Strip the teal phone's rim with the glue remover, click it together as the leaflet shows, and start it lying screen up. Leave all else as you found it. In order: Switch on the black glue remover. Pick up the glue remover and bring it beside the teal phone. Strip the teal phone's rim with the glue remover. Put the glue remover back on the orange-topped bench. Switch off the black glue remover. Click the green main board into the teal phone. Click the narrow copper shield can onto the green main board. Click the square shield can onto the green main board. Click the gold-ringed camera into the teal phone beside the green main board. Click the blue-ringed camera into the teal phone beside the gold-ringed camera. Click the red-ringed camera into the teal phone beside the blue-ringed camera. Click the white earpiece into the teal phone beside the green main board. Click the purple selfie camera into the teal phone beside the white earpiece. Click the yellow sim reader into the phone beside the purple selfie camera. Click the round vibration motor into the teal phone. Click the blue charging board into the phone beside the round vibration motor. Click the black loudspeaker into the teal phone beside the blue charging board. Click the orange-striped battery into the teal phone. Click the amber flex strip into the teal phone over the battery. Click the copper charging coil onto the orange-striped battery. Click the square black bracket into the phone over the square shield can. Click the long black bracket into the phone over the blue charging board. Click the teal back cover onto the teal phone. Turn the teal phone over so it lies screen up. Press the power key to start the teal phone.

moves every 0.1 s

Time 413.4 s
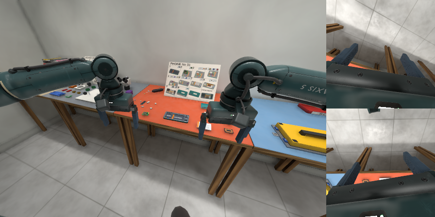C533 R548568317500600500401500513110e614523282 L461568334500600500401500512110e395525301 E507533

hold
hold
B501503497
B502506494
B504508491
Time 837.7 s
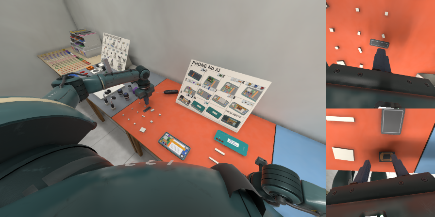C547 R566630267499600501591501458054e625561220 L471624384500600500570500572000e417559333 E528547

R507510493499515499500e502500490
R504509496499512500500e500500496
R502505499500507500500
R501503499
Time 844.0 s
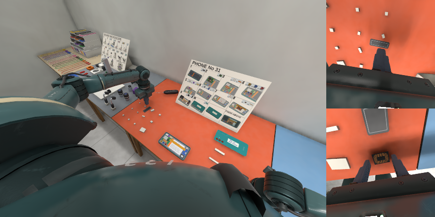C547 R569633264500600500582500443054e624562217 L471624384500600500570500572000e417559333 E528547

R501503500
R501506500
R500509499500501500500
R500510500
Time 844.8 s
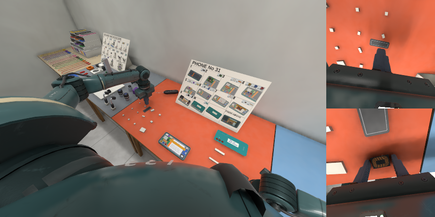C547 R569638264500600500581500442054e624564216 L471624384500600500570500572000e417559333 E528547

hold
hold
R500497500
R500495500
R500495500
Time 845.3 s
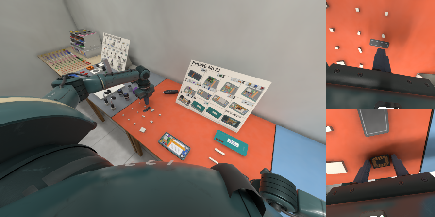C547 R569637264500600500581500442054e624564216 L471624384500600500570500572000e417559333 E528547

hold
hold
hold
R500500500500500499497
R500500500500500499496
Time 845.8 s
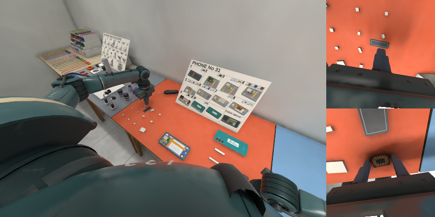C547 R569637264501600500581499442051e624564216 L471624384500600500570500572000e417559333 E528547

R500500500500500500497
hold
R500500500500500500497
hold
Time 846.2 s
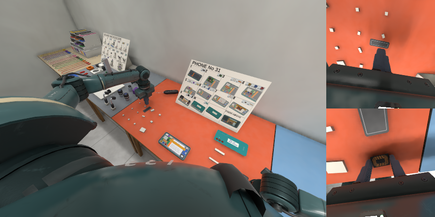C547 R569637264501600500581499442045e624564216 L471624384500600500570500572000e417559333 E528547

R500500500500500500497
hold
hold
hold
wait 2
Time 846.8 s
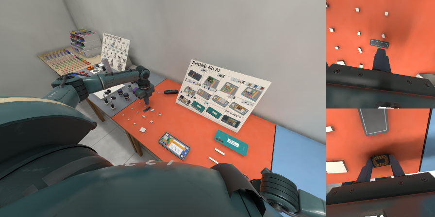C547 R569637264501600500581499442044e624564216 L471624384500600500570500572000e417559333 E528547

R498491502
R495483505
R485479514e498499524
R474482524e493505540
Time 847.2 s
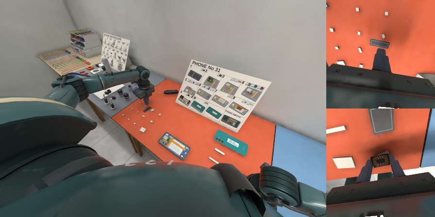C547 R565630268501600501581500442044e624563221 L471624384500600500570500572000e417559333 E528547

R465488532500501500500e484512552
R462495535e478515554
R460498536
R460499537500501501500
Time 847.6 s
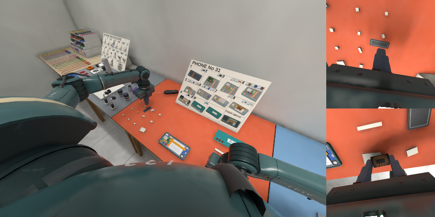C547 R549628283501600500581499441044e615569243 L471624384500600500570500572000e417559333 E528547

R459500536
R459501536
R459500536
R460500537500501500500
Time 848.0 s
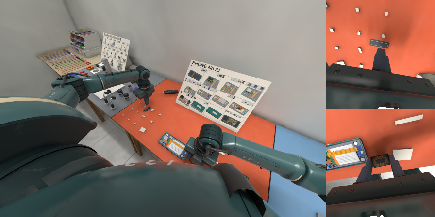C547 R532628298500600500580500440044e600573260 L471624384500600500570500572000e417559333 E528547

R460501536
R461503535500501501500
R466506531501501501500
R473509525
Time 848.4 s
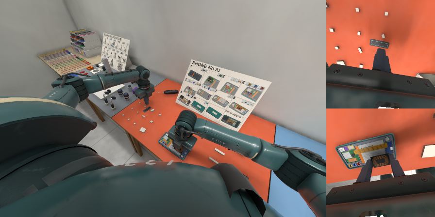C547 R517629311500600499579500439044e583574272 L471624384500600500570500572000e417559333 E528547

R483513516
R491514509
R497509504500501500500
R499503501
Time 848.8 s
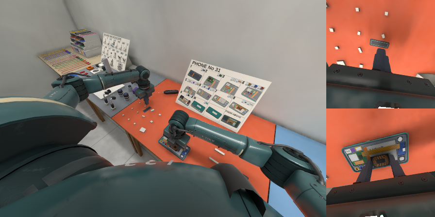C547 R513634315500600499578500438044e576575275 L471624384500600500570500572000e417559333 E528547

hold
hold
R501502500
R500504500
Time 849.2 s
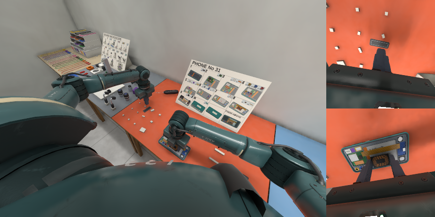C547 R513634315500600499578500438044e576575275 L471624384500600500570500572000e417559333 E528547

R500505500501499500500
R500504500
R501504500
R500503500
